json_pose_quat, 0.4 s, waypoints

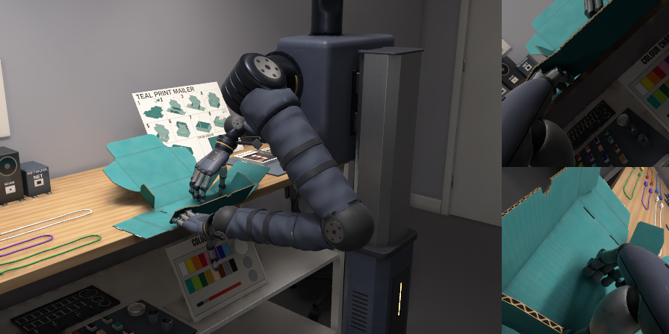R 465 -47 877, 13 2 -99, -5 100 1, 71, tips 15 4 124, 21 90 125, 4 89 125, -12 90 121, -27 91 108. L 298 164 828, 40 -13 -91, -86 28 -42, 96, tips 15 36 106, 21 -130 107, 4 -130 109, -13 -131 104, -31 -125 83. Base. Camera -639 1066 1418, 62 -73 -28, -76 -65 -1
{"right": {"position": [0.465, -0.047, 0.877], "rotation": [0.068, -0.024, 0.997, 0.008], "gripper": 0.071, "thumb": [0.015, 0.004, 0.124], "index": [0.021, 0.090, 0.125], "middle": [0.004, 0.089, 0.125], "ring": [-0.012, 0.090, 0.121], "little": [-0.027, 0.091, 0.108]}, "left": {"position": [0.298, 0.164, 0.828], "rotation": [0.126, -0.572, 0.791, -0.176], "gripper": 0.096, "thumb": [0.015, 0.036, 0.106], "index": [0.021, -0.130, 0.107], "middle": [0.004, -0.130, 0.109], "ring": [-0.013, -0.131, 0.104], "little": [-0.031, -0.125, 0.083]}, "base": [0.000, 0.000, 0.000]}

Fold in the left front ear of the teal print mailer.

{"right": {"position": [0.463, -0.054, 0.860], "rotation": [0.060, -0.025, 0.998, -0.011], "gripper": 0.056, "thumb": [0.019, 0.006, 0.124], "index": [0.024, 0.076, 0.125], "little": [-0.027, 0.092, 0.109]}, "left": {"position": [0.342, 0.195, 0.848], "rotation": [0.033, -0.376, 0.922, -0.085], "index": [0.022, -0.130, 0.107], "middle": [0.004, -0.131, 0.108], "little": [-0.031, -0.126, 0.084]}}
